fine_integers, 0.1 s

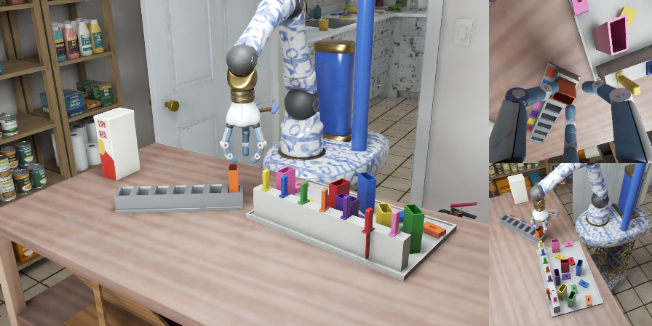R 462 63 1107, 0 -1 -100, 86 52 -1, 43, tips 0 -29 146, 25 15 146, -26 15 147. Base. Camera 1477 826 1611, -74 -56 -38, -59 81 -4
46179,6293,110679,15443,27331,-173,4276,0,-2926,14615,2532,1458,14643,-2567,1485,14661,0,0,0

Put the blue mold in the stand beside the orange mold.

44512,11281,111457,16971,26417,-176,4309,0,-2935,14614,2581,1526,14632,-2621,1552,14648,-1,1,0
